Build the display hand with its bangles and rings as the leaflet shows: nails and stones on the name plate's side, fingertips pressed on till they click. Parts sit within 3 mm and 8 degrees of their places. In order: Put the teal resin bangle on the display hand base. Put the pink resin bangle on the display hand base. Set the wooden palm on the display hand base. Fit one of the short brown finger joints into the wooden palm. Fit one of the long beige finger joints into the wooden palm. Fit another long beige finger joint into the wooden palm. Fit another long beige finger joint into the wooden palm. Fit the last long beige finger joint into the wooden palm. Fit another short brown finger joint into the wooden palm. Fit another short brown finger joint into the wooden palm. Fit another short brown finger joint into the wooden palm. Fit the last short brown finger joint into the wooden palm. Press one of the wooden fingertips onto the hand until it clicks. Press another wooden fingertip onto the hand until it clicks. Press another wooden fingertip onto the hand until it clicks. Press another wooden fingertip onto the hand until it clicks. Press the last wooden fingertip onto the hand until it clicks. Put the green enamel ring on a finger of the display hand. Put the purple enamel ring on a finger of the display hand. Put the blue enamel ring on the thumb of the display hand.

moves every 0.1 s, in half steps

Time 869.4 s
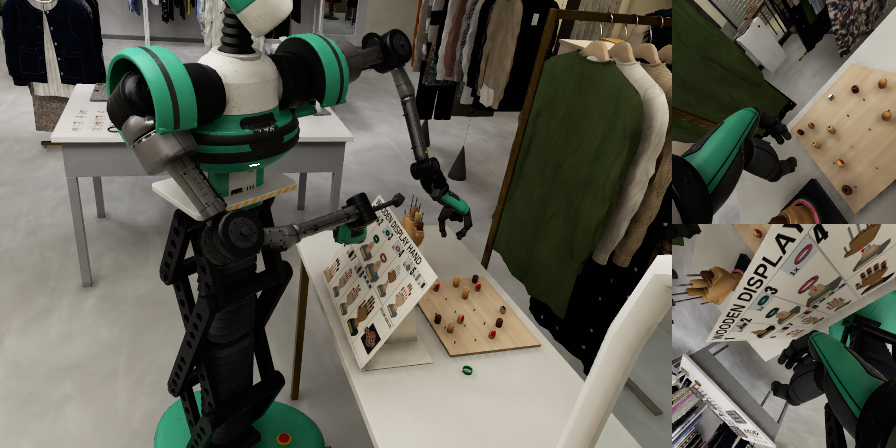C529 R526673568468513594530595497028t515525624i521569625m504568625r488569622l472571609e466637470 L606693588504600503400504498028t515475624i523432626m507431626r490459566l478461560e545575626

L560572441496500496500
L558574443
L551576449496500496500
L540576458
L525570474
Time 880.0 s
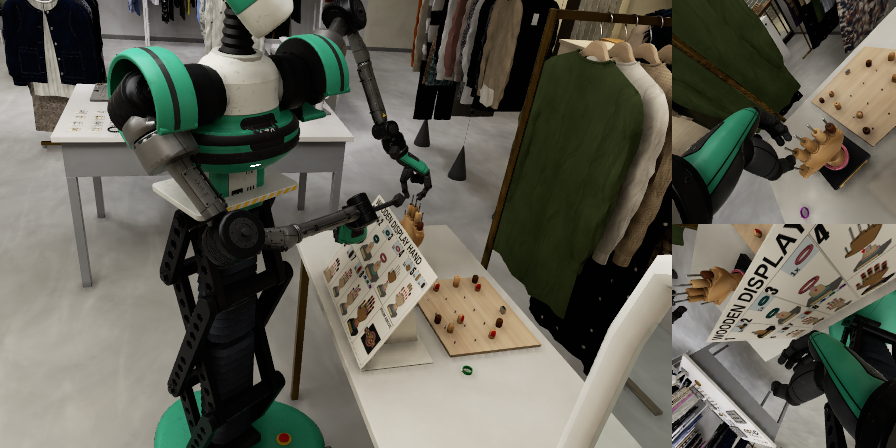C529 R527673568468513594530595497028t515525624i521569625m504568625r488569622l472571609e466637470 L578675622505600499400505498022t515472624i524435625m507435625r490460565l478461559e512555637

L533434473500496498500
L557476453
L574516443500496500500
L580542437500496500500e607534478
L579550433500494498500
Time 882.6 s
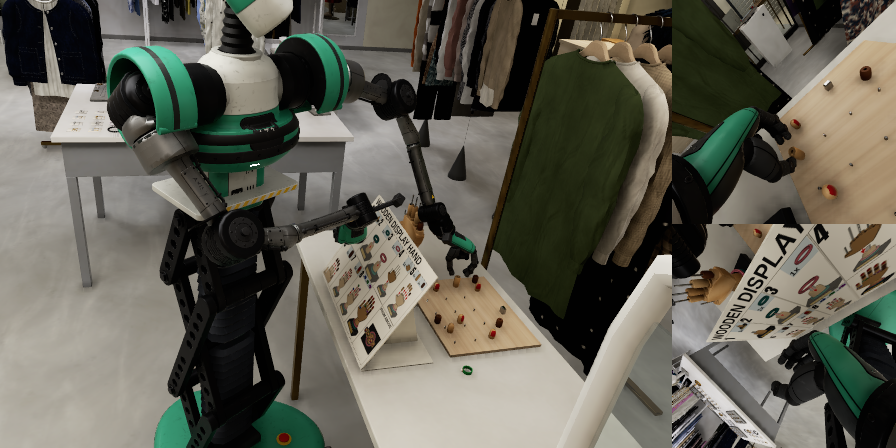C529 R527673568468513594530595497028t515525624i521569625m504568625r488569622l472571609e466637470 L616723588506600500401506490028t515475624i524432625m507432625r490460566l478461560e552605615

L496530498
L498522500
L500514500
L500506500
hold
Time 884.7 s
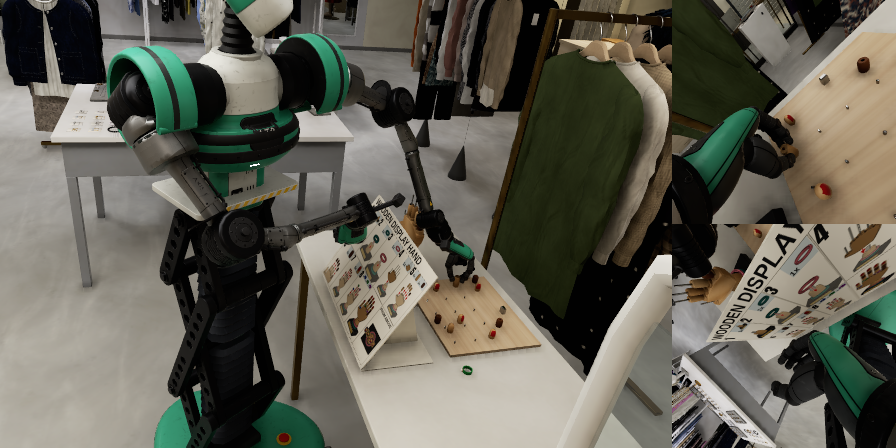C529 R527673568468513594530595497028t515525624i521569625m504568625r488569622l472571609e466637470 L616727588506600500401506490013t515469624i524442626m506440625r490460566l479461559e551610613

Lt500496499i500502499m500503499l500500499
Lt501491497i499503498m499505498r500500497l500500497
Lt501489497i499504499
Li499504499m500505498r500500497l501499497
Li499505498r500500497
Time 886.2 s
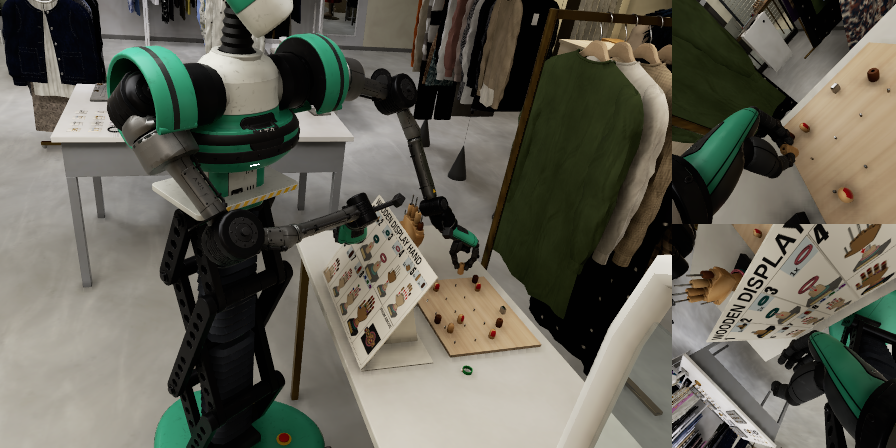C529 R527673568468513594530595497028t515525624i521569625m504568625r488569622l472571609e466637470 L618716593508600504401509494011t515468624i524443625m506440625r490458557l478458551e552601617

L523408558513514495500m500505498r500499499
L514406566513512495500r500499499
L501408570512510497500t500490497i499504498m500506497
L487414575512506499500
L473420578510502499500
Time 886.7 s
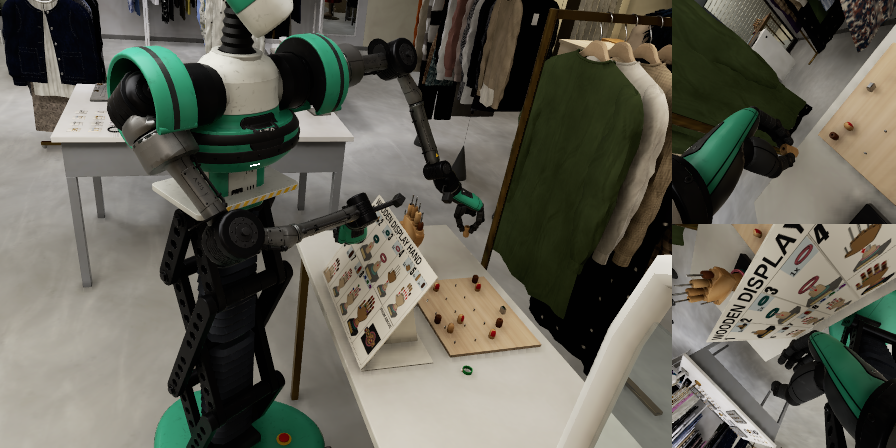C529 R527673568468513594530595497028t515525624i521569625m504568625r488569622l472571609e466637470 L620693610513598514401512504011t515468624i523443625m507441625r490457556l478458551e549579623

L458428580508500501500
L442438577504498502500
L429448574500494504500
L414460564496492504500
L401472551491490505500
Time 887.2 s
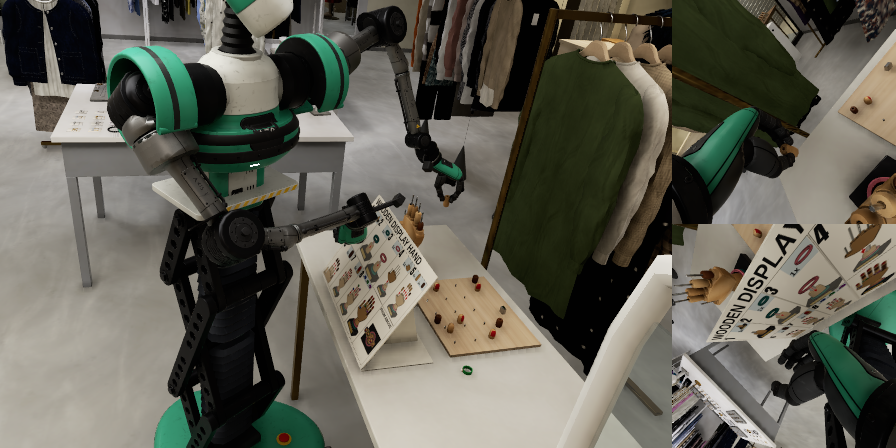C529 R527673568468513594530595497028t515525624i521569625m504568625r488569622l472571609e466637470 L603679628511598516401511501011t515468624i523443625m507441625r490457556l478458551e539560627

L393486532487490505500
L388498514484488504500e425480533
L396510498482488504500e418500538
L413518490482490504500e422514537
L439524490485494505500e449520525
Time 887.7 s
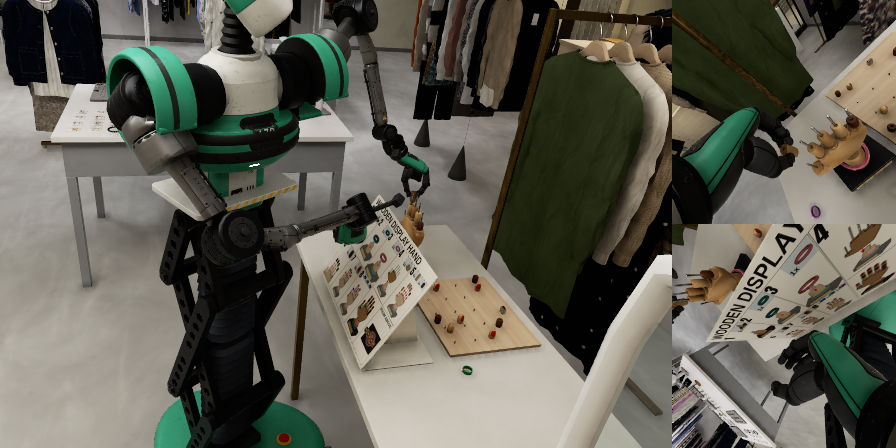C529 R526673568468513594530595497028t515525624i521569625m504568625r488569622l472571609e466637470 L579680630507600503401507490011t515468624i523443625m507441625r490457556l478458551e521557635

L469524493
L490520497
hold
hold
hold
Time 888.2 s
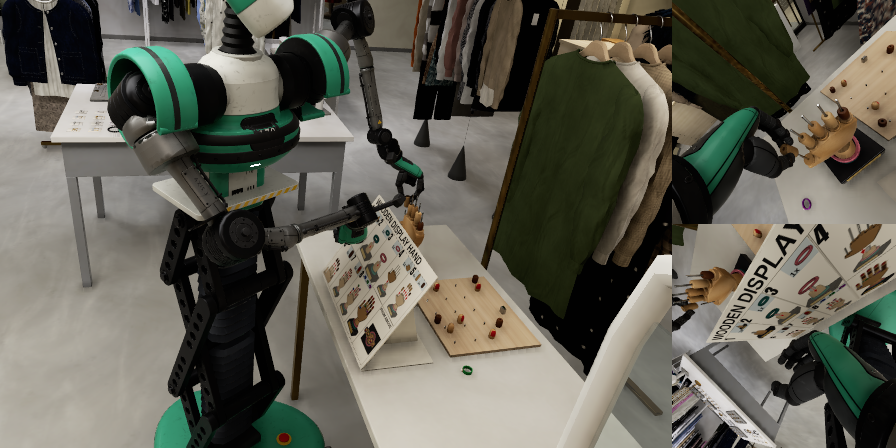C529 R527673568468513594530595497028t515525624i521569625m504568625r488569622l472571609e466637470 L576684629506600501401506489011t515468624i523443625m507441625r490457556l478458551e519559637

hold
hold
hold
hold
L502506500502500502500
L502510500503500506500
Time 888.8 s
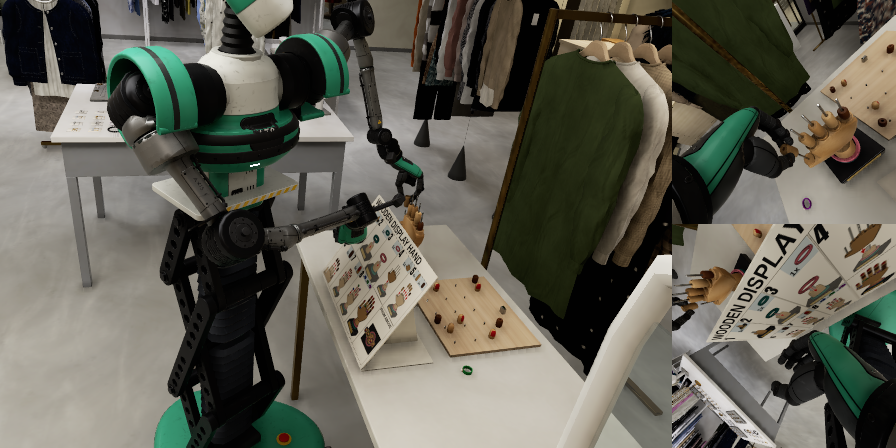C529 R527673568468513594530595497028t515525624i521569625m504568625r488569622l472571609e466637470 L576684629505600501401505489011t515468624i523443625m507441625r490457556l478458551e520560636

L502510500503500506500
L502508500504500504500
L500510498
L500512498
L500512500
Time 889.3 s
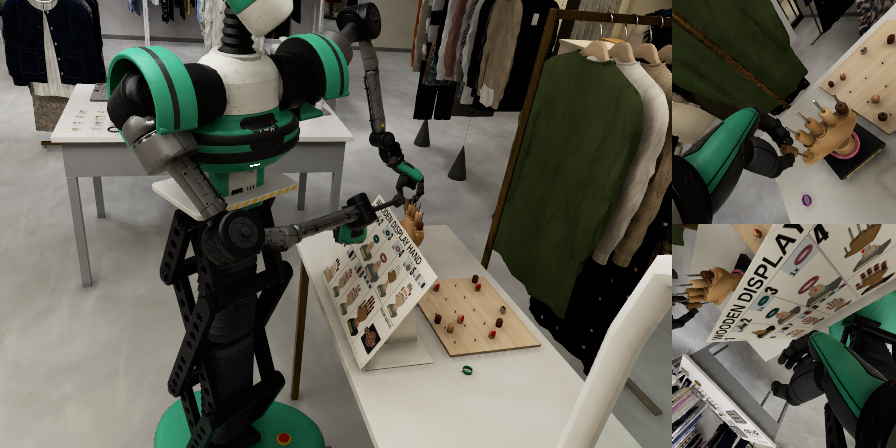C529 R527673568468513594530595497028t515525624i521569625m504568625r488569622l472571609e466637470 L576687629502600504401502490011t515468624i523443625m507441625r490457556l478458551e524561635

L500512500
hold
hold
hold
L500516500
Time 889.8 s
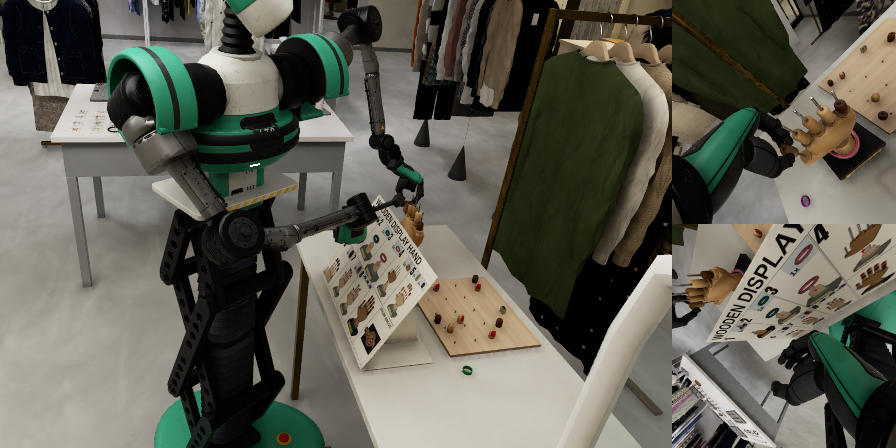C529 R527673568468513594530595497028t515525624i521569625m504568625r488569622l472571609e466637470 L576688629502600504401502490011t515468624i523443625m507441625r490457556l478458551e525562636

L500534500
L500544498
L502538500
L502530498
L500520498
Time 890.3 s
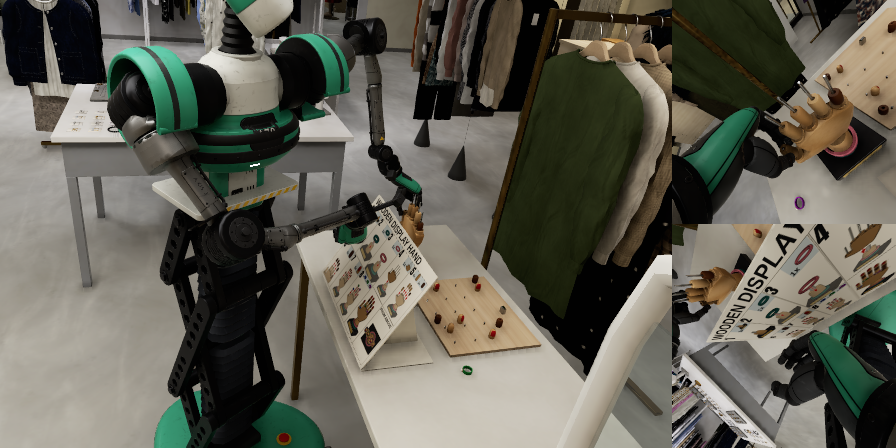C529 R527673568468513594530595497028t515525624i521569625m504568625r488569622l472571609e466637470 L577697629502600503401502489011t515468624i523443625m507441625r490457556l478458551e529570635

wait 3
Lt501495499i500502500m500503499
Lt500501500i500501500m500501500
Li500499500m500499500
Lt500501500i500498500m500498500
Lt500501500i500497500m500497500
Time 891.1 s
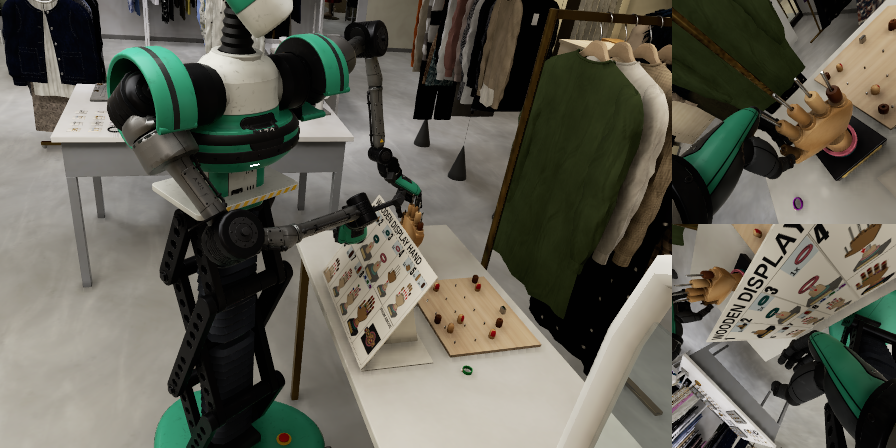C529 R527673568468513594530595497028t515525624i521569625m504568625r488569622l472571609e466637470 L577698629502600503401502489015t515470624i523441625m507439625r490457556l478458551e530571635

Lt500503500i500497500m500497500
Li500497500
Lt500501500i500497500
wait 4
L500498500
hold
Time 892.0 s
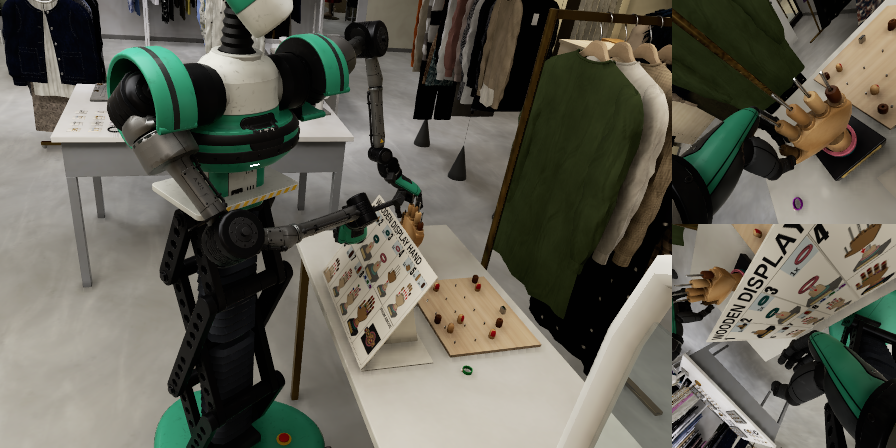C529 R527673568468513594530595497028t515525624i521569625m504568625r488569622l472571609e466637470 L577698629502600503401502489020t515472624i523437625m507436625r490457556l478458551e530571635

L498486500
L498466500
L507448507
L523438514500498500500i500501500
L547434516502492502500t500503500i500496500m500496500r500502502l500501501
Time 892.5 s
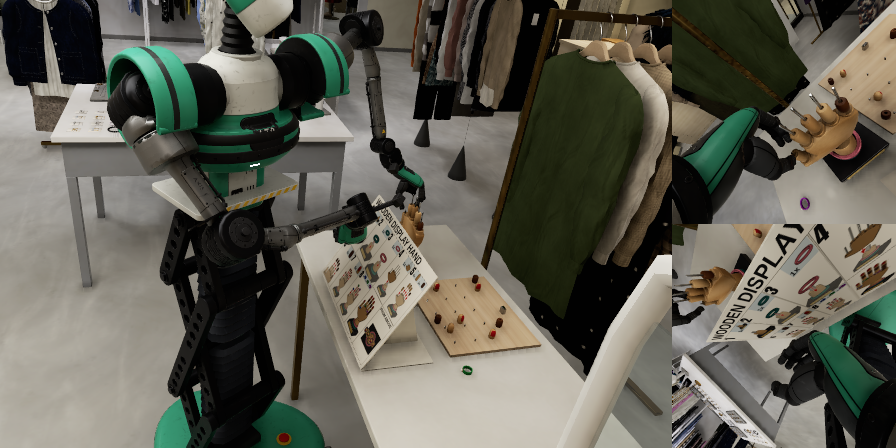C529 R527673568468513594530595497028t515525624i521569625m504568625r488569622l472571609e466637470 L578690630502600504401503489020t515472624i523437625m507436625r490457556l478458551e525564636

L570436507504480502500i500495500r500502506l501502505
L582456486508470503500r500500505l500502504
L574488459510466503500m499498500r500500503l501502504
L560524437510464505500r500500502l501502503
L545552424510464505500r500500502l501501503
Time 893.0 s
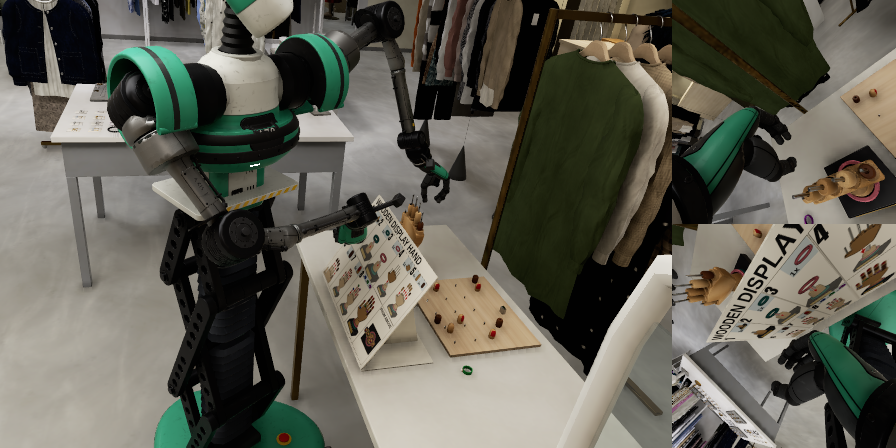C529 R527673568468513594530595497028t515525624i521569625m504568625r488569622l472571609e466637470 L595683625497600510406501466028t515475624i523432625m506432625r490459562l479461556e539559626

L536566419510464505500r500500502
L534570417510464505500r500500502
L532570417510462505500r500500502l500500501
L526570414510462505500
L512568417512464503500r500501501l500499501
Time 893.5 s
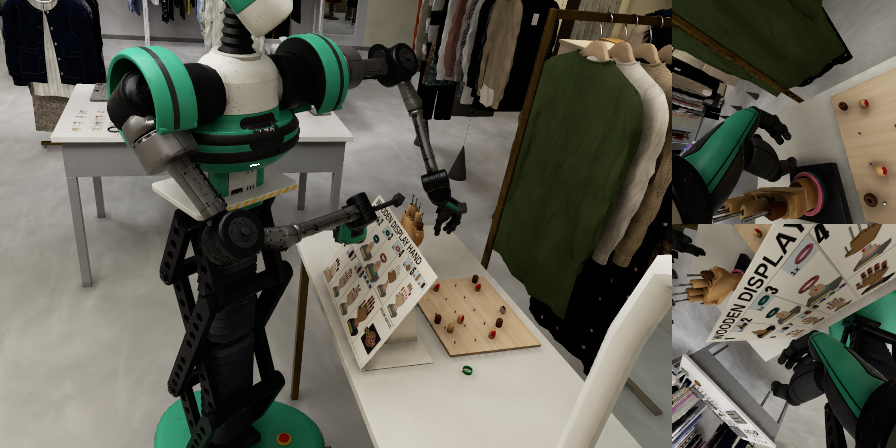C529 R527673568468513594530595497028t515525624i521569625m504568625r488569622l472571609e466637470 L602700605488598515421500438028t515475624i523432625m506431625r490459565l479462559e551586621

L497566423512464503500r500501501
L478564432512464503500
L464562438510464503500
L453556447510466503500
L450546459508472503500
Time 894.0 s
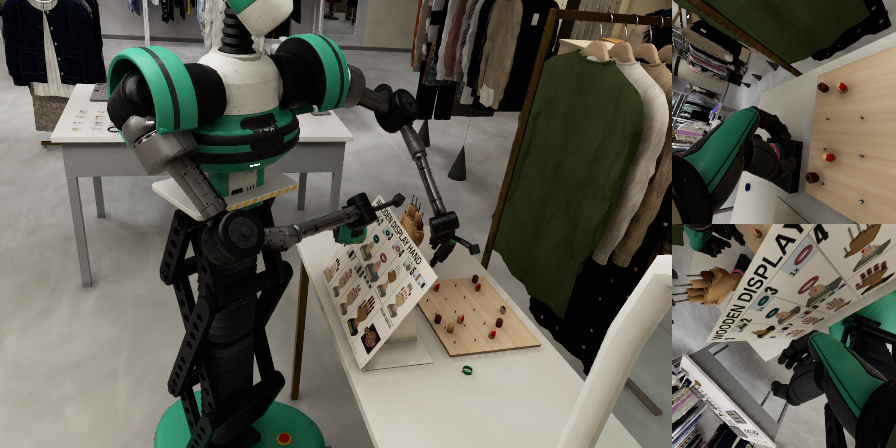C529 R527673568468513594530595497028t515525624i521569625m504568625r488569622l472571609e466637470 L596716588479596519444504417028t515475624i523432625m506431625r490460566l479461559e554612608

L454534474506480503500
L465522485504486502500
L481510492
hold
L498500500500500500500
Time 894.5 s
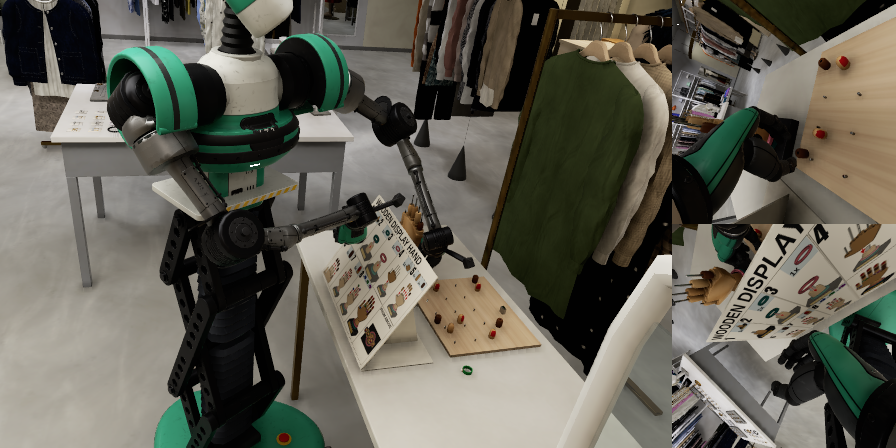C529 R527673568468513594530595497028t515525624i521569625m504568625r488569622l472571609e466637470 L588721584475595519454506412028t515475624i523432625m506431625r490460566l479461559e553618604

hold
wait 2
L496516502500494500500
L492532503500488500500
L492538501500488500500
L496534500
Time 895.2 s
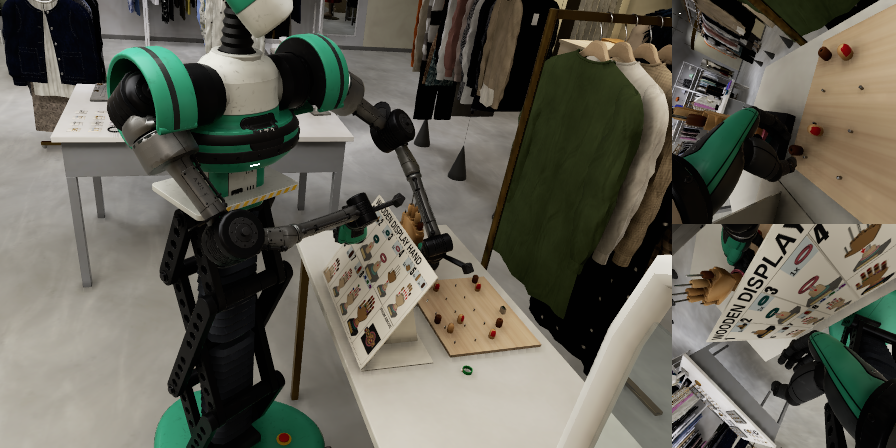C529 R527673568468513594530595497028t515525624i521569625m504568625r488569622l472571609e466637470 L587727585474595518460506409028t515475624i523432625m506431625r490460566l479461559e552622601

L498526500500498500500
L498518502
L500510500
hold
hold
L500498500t500497500i501502500m500503500
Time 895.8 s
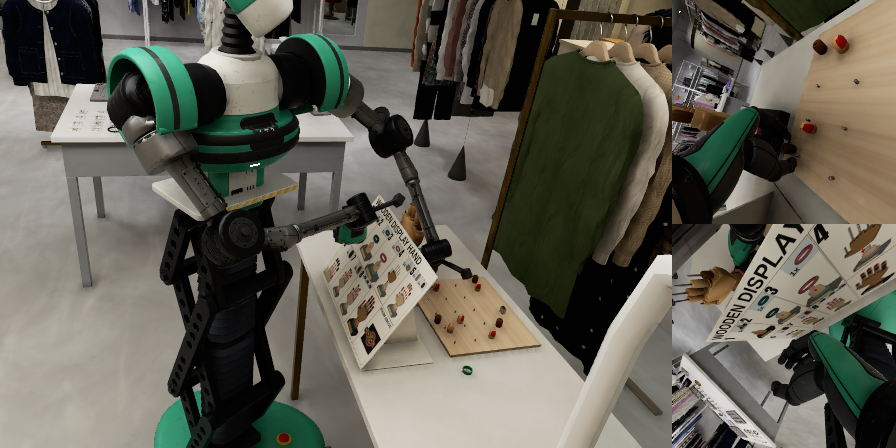C529 R527673568468513594530595497028t515525624i521569625m504568625r488569622l472571609e466637470 L587730585474595518460506409028t515475624i523432625m506431625r490460566l479461559e551625598

Lt500495500i501504500m500505500
Lm500505500
Lt500496500i500504500m500505500
Lt500496500i500504500m500505500
Lt500496500i500504500m500505500
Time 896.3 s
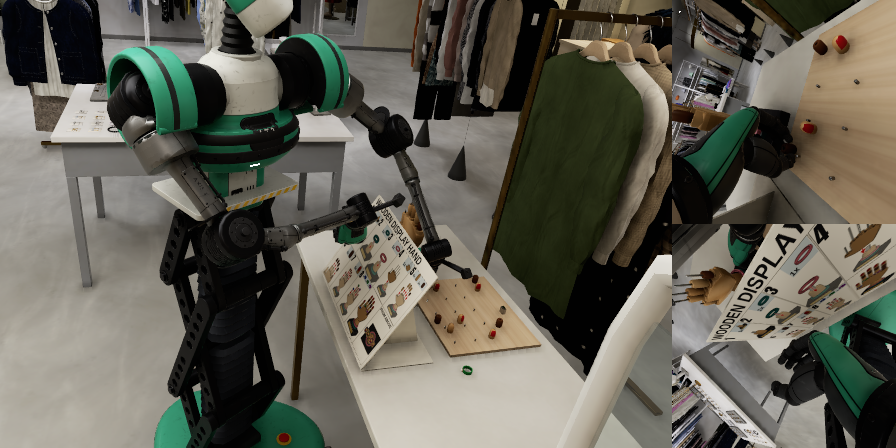C529 R527673568468513594530595497028t515525624i521569625m504568625r488569622l472571609e466637470 L587730585474595518460506409014t515468624i524439625m506440625r490460566l479461559e551625599

Lt500496500i500504500m500505500
Lt500501500i500505500
Lt500497499i499501500m500501499
Lt501492498i499501499m500502498r500500499l500500499
Lt501487496i499502498m500504497r500500497l500500497
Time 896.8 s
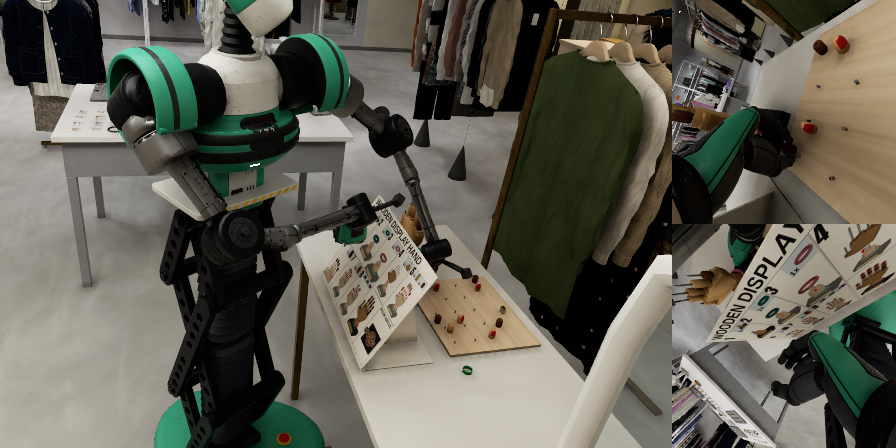C529 R527673568468513594530595497028t515525624i521569625m504568625r488569622l472571609e466637470 L587730585474595518460506409011t515467624i524440625m506442625r490460565l479461559e551625599

Li499504498l501500497
Li499506498m500505498r500500497
Lr500500497l501499498
Ll500500498
Lr500500497l500500498
Lr500500497l500500498
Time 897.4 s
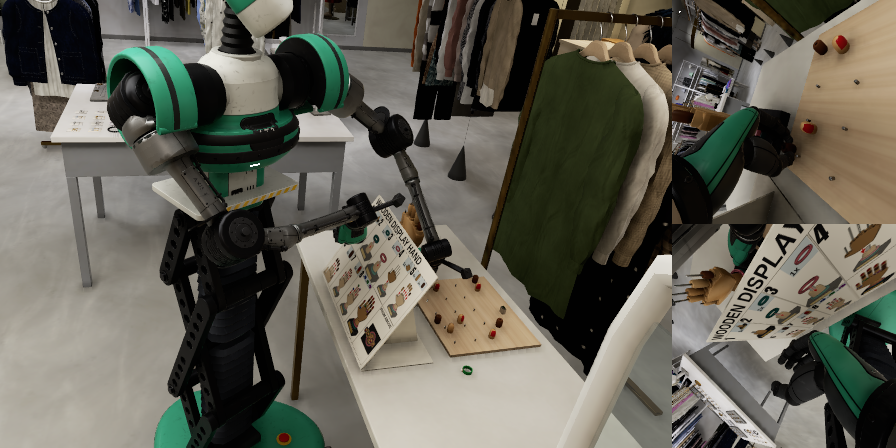C529 R527673568468513594530595497028t515525624i521569625m504568625r488569622l472571609e466637470 L587730585474595518460506409010t515466624i524440625m506442625r490460560l479460555e551625599

hold
L500494500r500499498l500499498
L500486500
L500472500500502500500
L498456500500504500500r499499499l500499499
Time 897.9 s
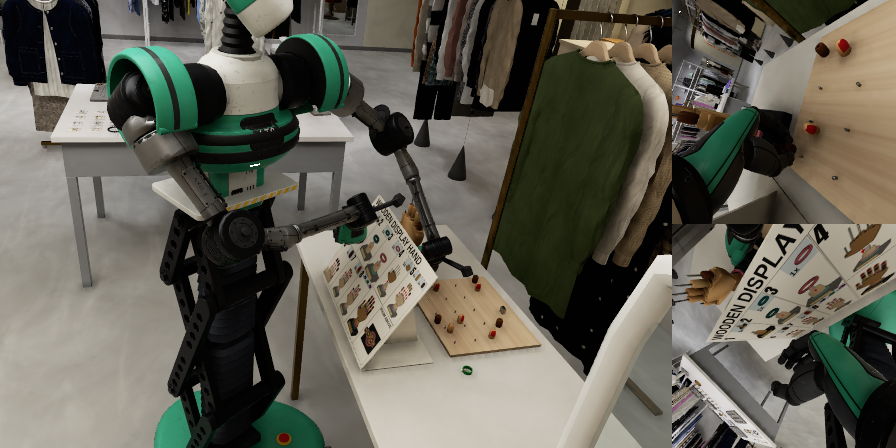C529 R527673568468513594530595497028t515525624i521569625m504568625r488569622l472571609e466637470 L587728585474595518460506409010t515466624i524440625m506442625r491459557l479459552e552623600

L498436500500508500500
L500412500500514500500
L500394500500518502500r500498499
L498386500500518502500
L496386504500520502500
